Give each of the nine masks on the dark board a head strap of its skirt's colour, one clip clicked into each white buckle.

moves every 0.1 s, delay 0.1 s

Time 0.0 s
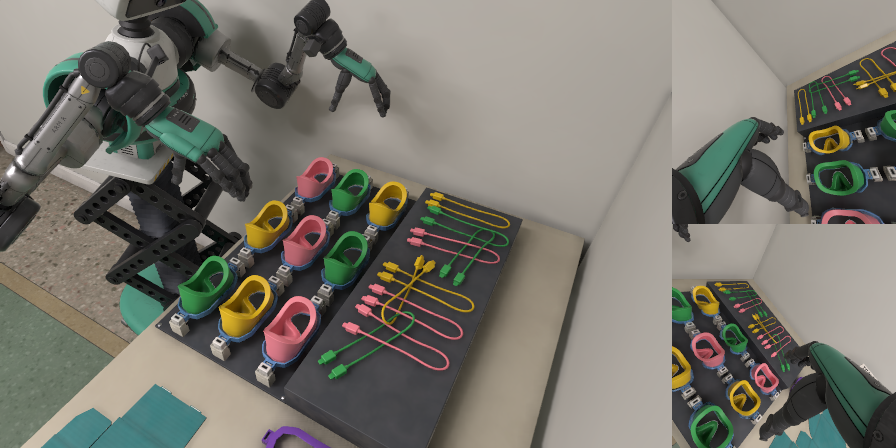C542 R447613400500600499599500483096t515488623i521606624m504606625r487607622l472604602e362620389 L511629493500600499401500516096t515512623i521394624m504394625r487393622l472396602e457642548

hold
Lm500502500
Li498500500m500519499r500511501l500502501
Li496500500m500544485r500542494l502524507
Li495500500m502556462r502564467l506554496
Lm502542456r503552448l507562468
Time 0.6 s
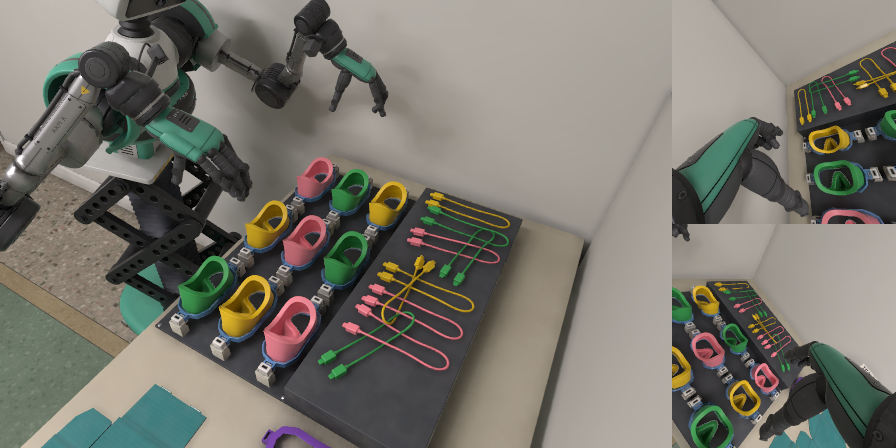C542 R447613400500600499599500483096t515488623i521606624m504606625r487607622l472604602e362620389 L511629493500600499401500516081t515512623i518394624m504438610r488435615l474421609e457642548

Li498500500m502519468r502525453l504539454
Ll501512464
Lm500502493l500500483
Lm500500495r500499497
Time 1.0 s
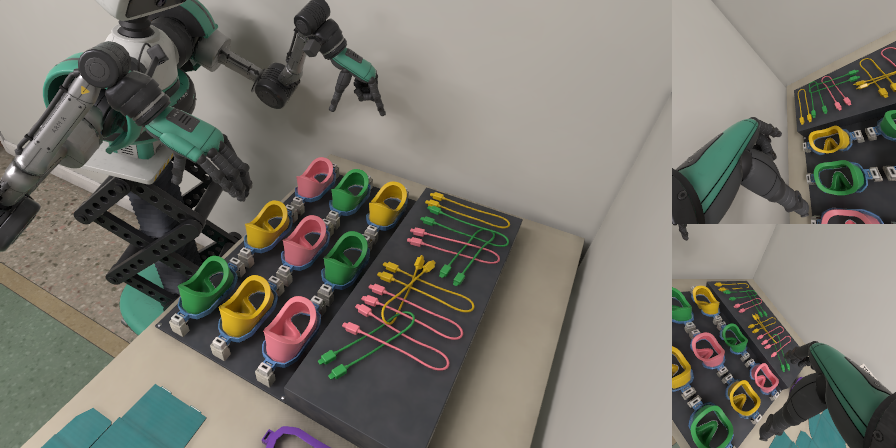C542 R447613400500600499599500483096t515488623i521606624m504606625r487607622l472604602e362620389 L511629493500600499401500516072t515512623i516395624m506457578r490460568l478461563e457642548

Rm500498500 Lr500500498
Ri498500500m500481499r500489501l500498501 Lr500500499l501500498
Ri496500500m500456485r500458494l502476507
Ri495500500m502444462r502436467l506446496
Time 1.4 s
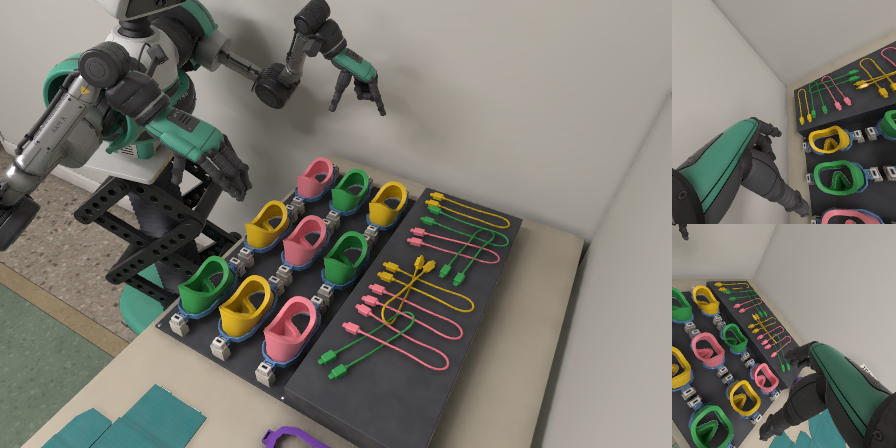C542 R447613400500600499599500483092t515488623i519606624m504585623r487592623l472598605e362620389 L511629493500600499401500516072t515512623i516395624m506456574r490460566l479461560e457642548

Rm502457456r503448447l507438468
Ri498500500m502481468r502475456l504461454
Rl502488462
Rm500499494
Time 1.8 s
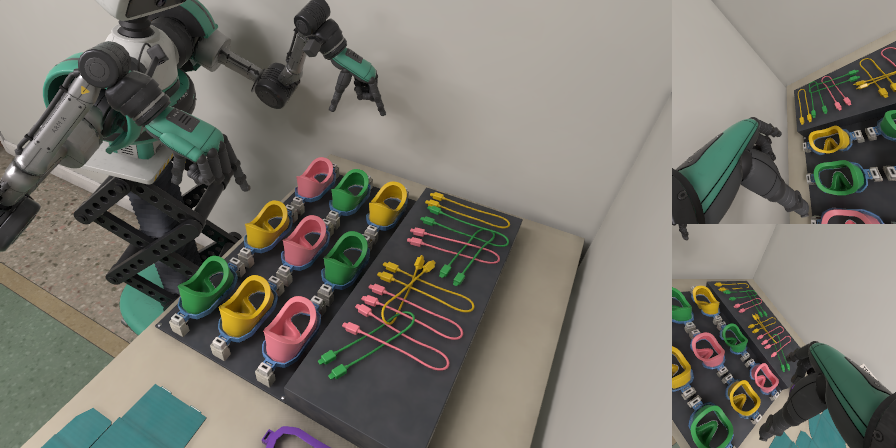C542 R447613400500600499599500483071t515488623i516605624m506544579r490539571l478539565e362620389 L511629493500600499401500516072t515512623i516395624m506456574r490460566l479461560e457642548

Rm500500495r500501495l501500494
Rl500500498 B499496500
B496488500
R499500499 B492477500
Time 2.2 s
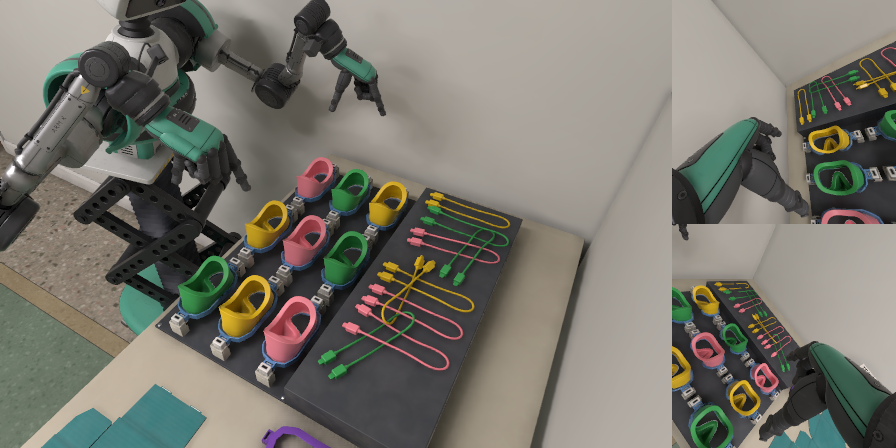C542 R447612399500600499599500483072t515488623i516605624m506544574r490540567l479539560e361620388 L511629493500600499401500516072t515512623i516395624m506456574r490460566l479461560e456642546

B489470500
B488469500
B490475500
B495486500
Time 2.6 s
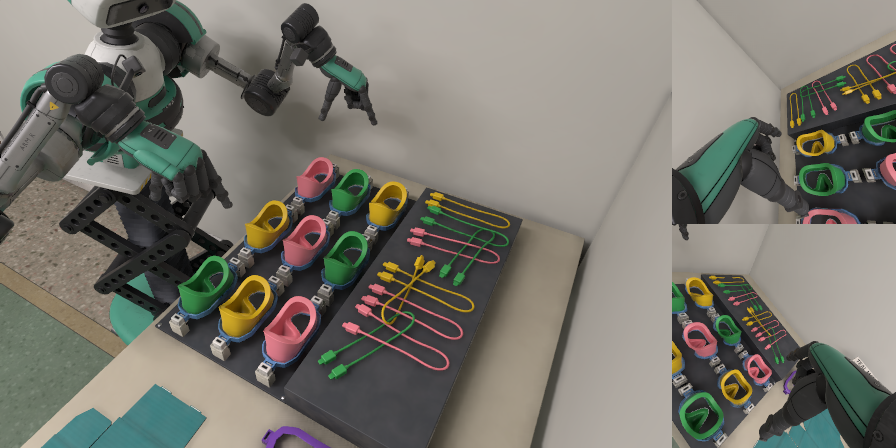C542 R439613386500600500599500483072t515488623i516605624m506544574r490540567l478539560e355620377 L503629480501600500401501516072t515512623i516395624m506456574r490460566l479461560e450642535

hold
hold
hold
hold
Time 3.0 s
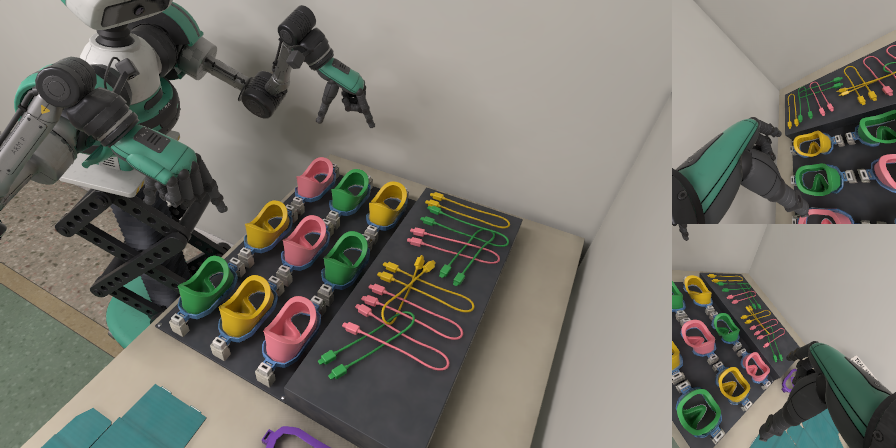C542 R440613387500600499599500484072t515488623i516605624m506544574r490540567l478539560e355620376 L504629481500600499401500516072t515512623i516395624m506456574r490460566l479461560e450642535

hold
hold
hold
hold
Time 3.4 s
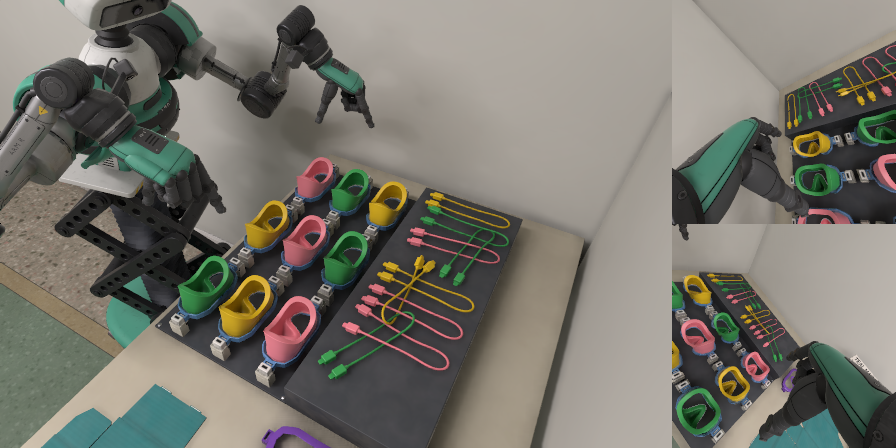C542 R440613386500600499599500483072t515488623i516605624m506544574r490540567l478539560e355620376 L503629480500600499401500516072t515512623i516395624m506456574r490460566l479461560e450642535

hold
L499499500
R500502499e502504500 L500502500
R501509499e509516499 L501510500e499512495
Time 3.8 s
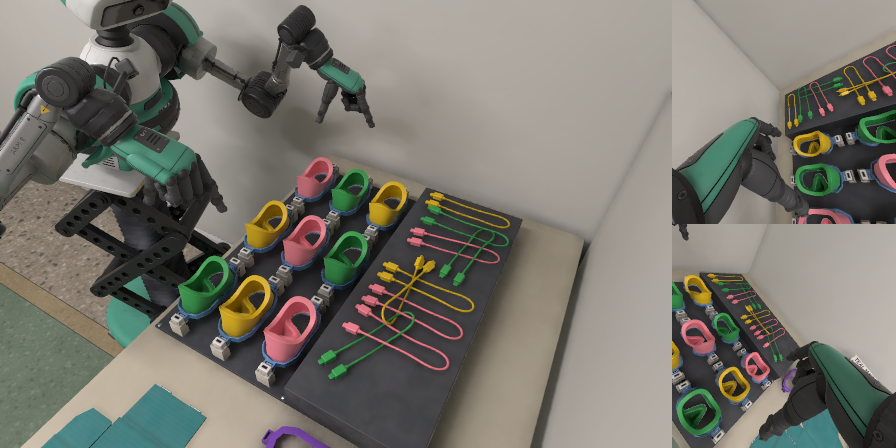C542 R440613386500600499599500483072t515488623i516605624m506544574r490540567l478539560e355621376 L503629480500600499401501516072t515512623i516395624m506456574r490460566l479461560e450642535

R501518500500500501500e516531499 L502519500500500501500e507518504
R501523500e521540499 L501524499e518517516
R501519499e522539499 L501519500e523509523
R499510500500500499500e520530500 L500510501e517503518
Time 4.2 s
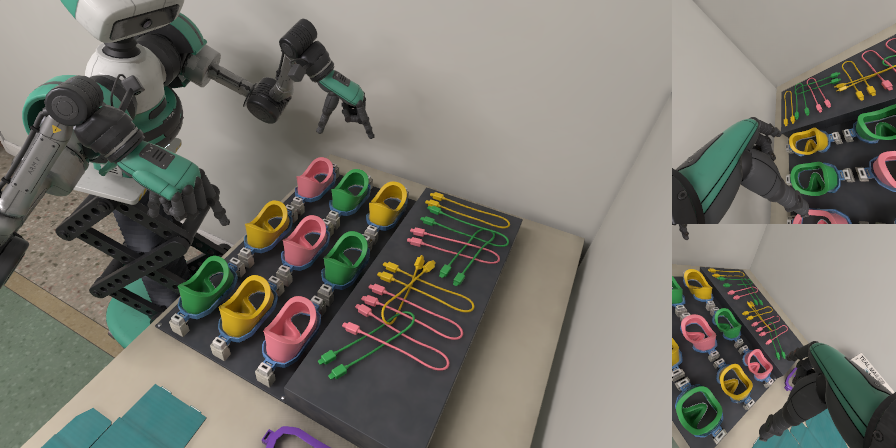C542 R440621386499600499599501484072t515488623i516605624m506544574r490540567l478539560e362635376 L504638480500600500401500516072t515512623i516395624m506456574r490460566l479461560e455649539

R497501501e514516500 L498499501500500499500e509497510
hold
hold
hold
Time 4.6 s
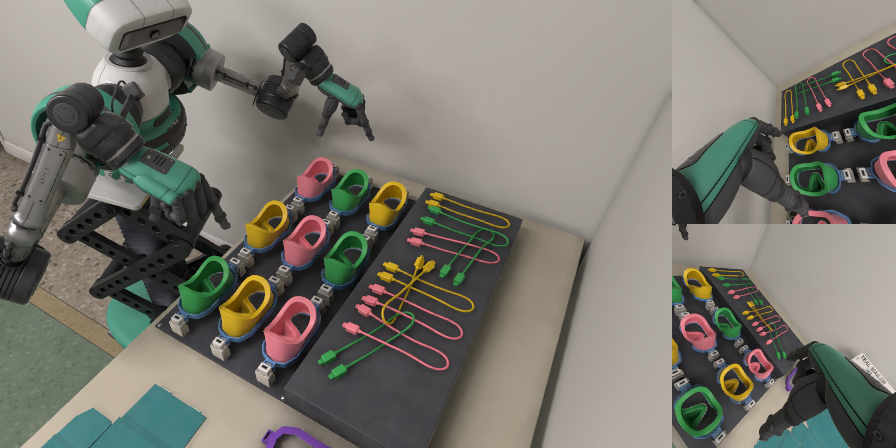C542 R440621387500600499599499484072t515488623i516605624m506544574r490540567l478539560e366639376 L503637480501600500401501516072t515512623i516395624m506456574r490460566l479461560e457648542

hold
R500500500t500502501i500498501 Lt500498501i500502501
Rt500507501i499493501 Lt500493501i500507501
Rt500512501i499489501 Lt500488501i500511501
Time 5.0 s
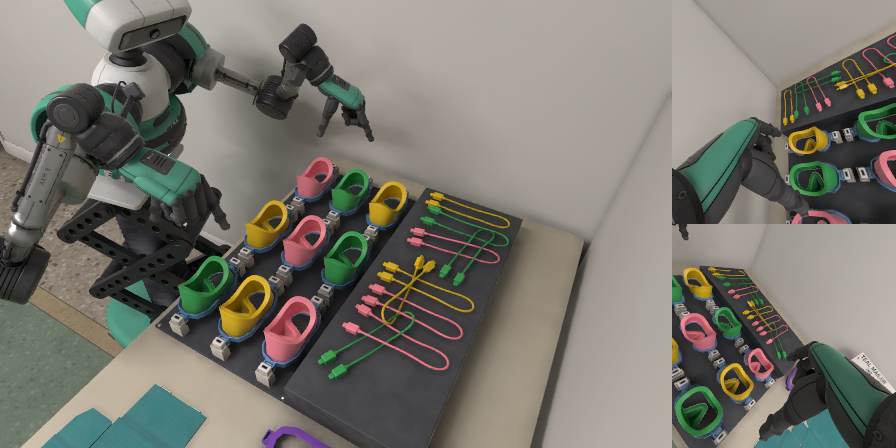C542 R440622387500600499599500484069t515489623i515603625m506544574r490540567l478539560e365639376 L504638480500600500401500516069t515511623i516397625m506456574r490460566l479461560e457648542

Rt500514501i500488501 Lt500486501i499512501
Ri500487500 Li499513500
Ri500487500 Li500513500
Rt500503498i500488500 Lt500497498i500511500
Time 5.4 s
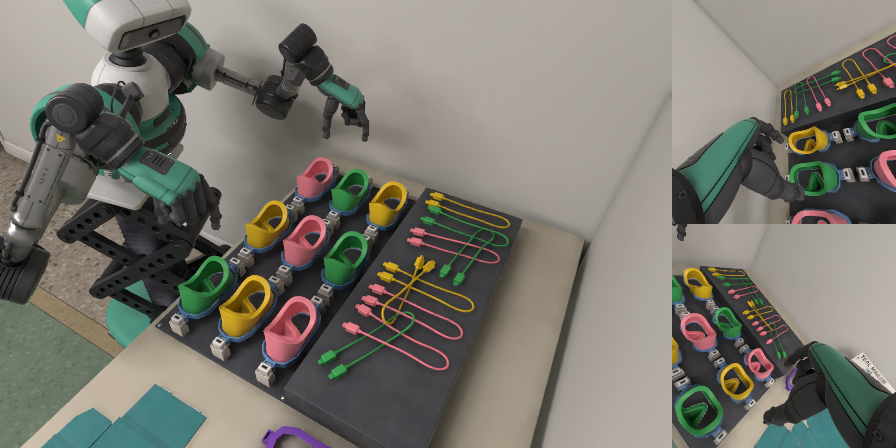C542 R440622387500600499599500484046t515504625i515586625m506544574r490540567l478539560e365639376 L504638480500600500401500516046t515496625i515414625m506456574r490460566l479461560e457648542

Rt500507499i500488500 Lt500493499i500512500
Rt500511500i500488500 Lt500489500i500512500
Rt500511500i500488500 Lt500489500i500512500
Rt500511500i500495500 Lt500489500i500512500
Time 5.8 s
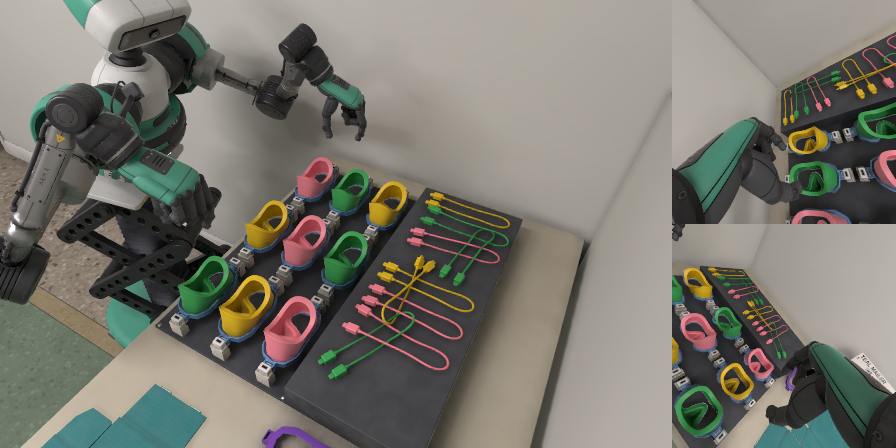C542 R440622387500600499599500484029t515514624i515572625m506543574r490540567l478539560e365639376 L504638480500600500401500516029t515486624i515428625m506456574r490460566l479461560e457648542

Rt500510500i500495500 Lt500490500i501512500
Rt500510500i500496500 Lt500490500i501512500
Rt500502499i500495499r500500499 Lt500490500i500506500
Rt501516496i503480494m500500498r500500497l501500498 Lt500489500i500505500
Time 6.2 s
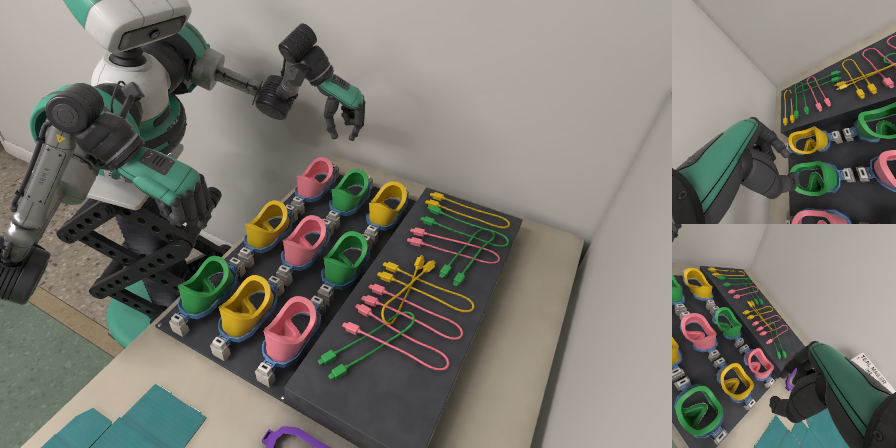C542 R440622387500600499599500484016t515524624i515566625m506543574r490540567l478539560e365639376 L504638480500600500401500516011t515475625i516441626m506456574r490460566l479461560e457648542

Rt500503500i500499500m501500500r500500499l501500500 Lt500489500
Rt501509498i501493498m500500499l500500499 Lt501492498i502511497m500500499r500499499l500499499
Rt502520493i502485493m500500498r500500498l500500498 Lt500499500i500501500m501500500r500499500l500499500
Rt500497501i499506501m500500501r500500501l500500501 Lt500498500i500500499m500500501
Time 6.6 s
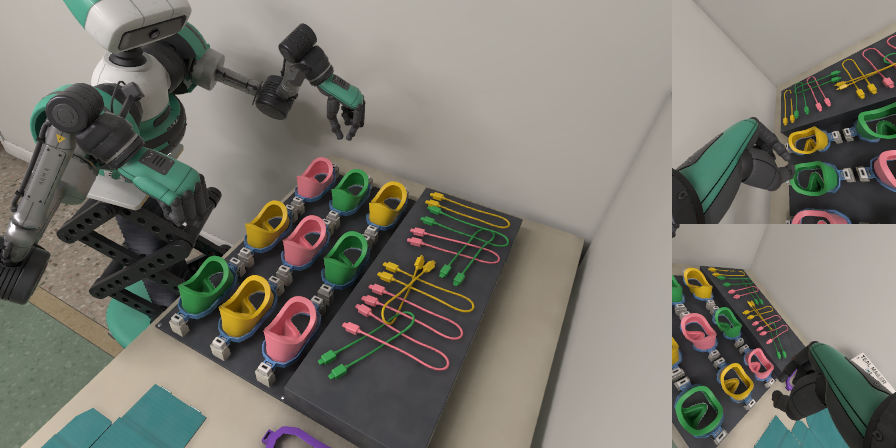C542 R440622387500600499599500484000t516536622i517554622m506544573r490540565l479539558e365639376 L504638480500600500401500516000t516464624i517449624m506456574r490460566l479461559e457648542

Rt499492503 Lt501485495i502511495m500500499r500500499l500500499
Rm500500502 Lt499500500i500497500m499500500r500501500l501500500
Lt500497499i500501500
Lt499500500i500499500m500500497r500500498l500500498
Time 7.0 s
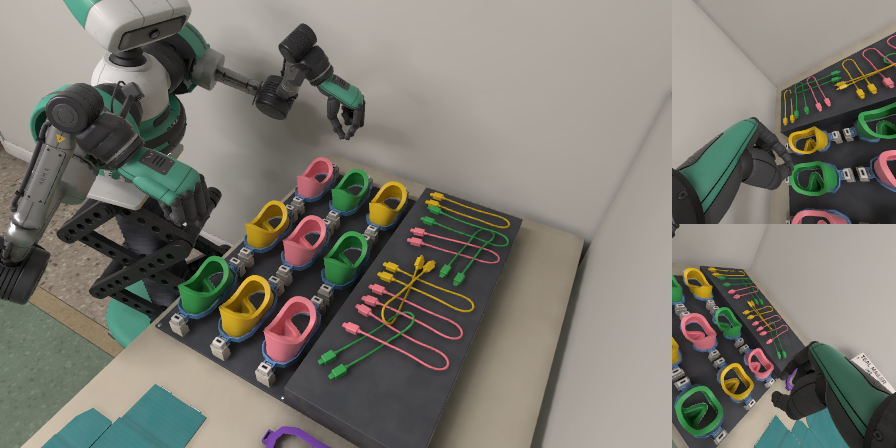C542 R440622387500600499599500484011t515528624i516565625m506544574r490540566l479539560e365639376 L504638480500600500401500516000t515462623i517447624m506456574r490460566l479461559e457648542

Lt501491497i501508497r500500497
Lt502483494i503516493l500500497
Lt502484494m500500497r500500497l501499498
Lt501494498i501506498m500500497r500500497l501499498 B502497502
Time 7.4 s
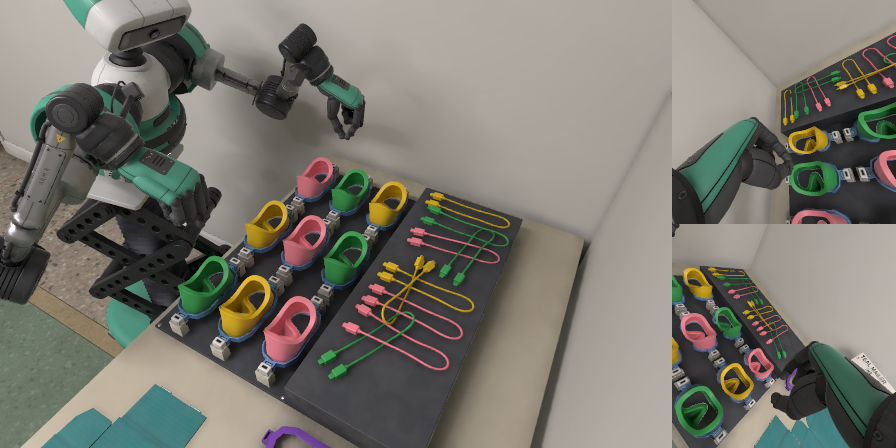C542 R440622387500600499599500484012t515528625i516565625m506544574r490540566l479539560e365639376 L504638480500600500401500516000t515459623i517449624m506456570r490460563l479460556e457648542

Lt500505501i499493502m500501503r500500502l501501503 B507489509
Lm500500505r500500502l500501504 B515475520
Lt500504501m500500505 B523462531
Lr500500502 B530452539
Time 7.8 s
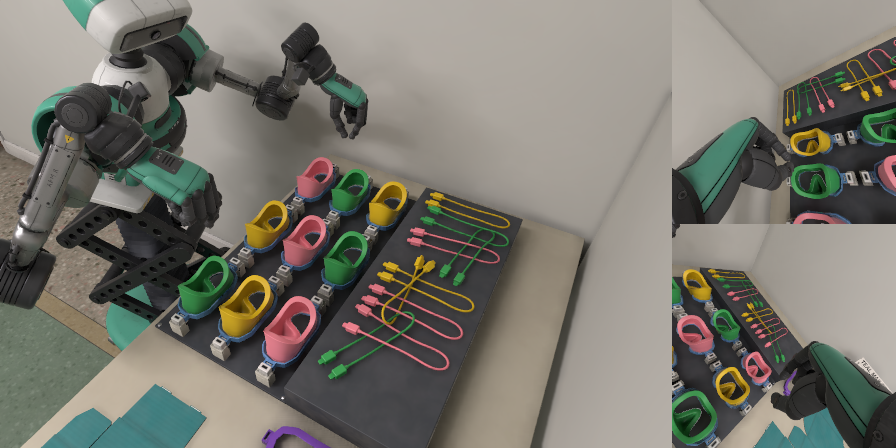C542 R448621383501600499599499488012t515528625i516565625m506544574r490540566l479539560e375639367 L508637479501600499401501511000t515463624i516443625m506456574r490460564l479461559e459648537

B533449542
B533449542
Lt500499500 B529454538
Lr500499501 B523463531
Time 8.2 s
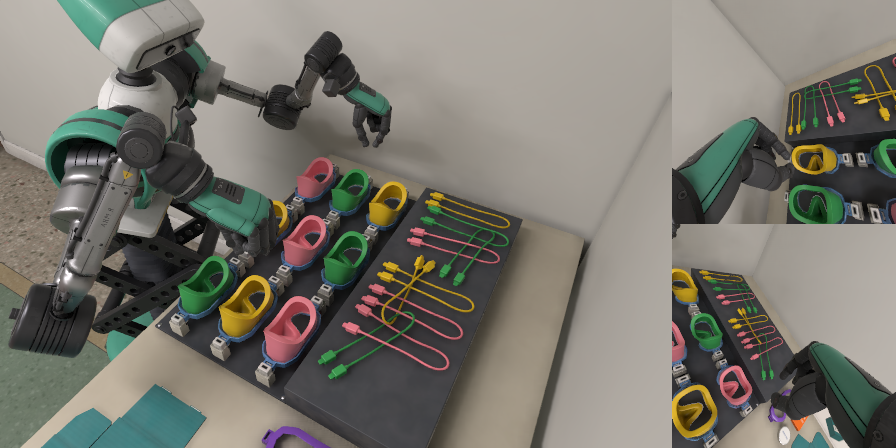C542 R473622370500600500600500500012t515528625i516565625m506544574r490540566l479539560e401639348 L521638472500600500400500500000t515464624i516443626m506456574r490460565l479461559e464648526

B515476521
hold
hold
hold
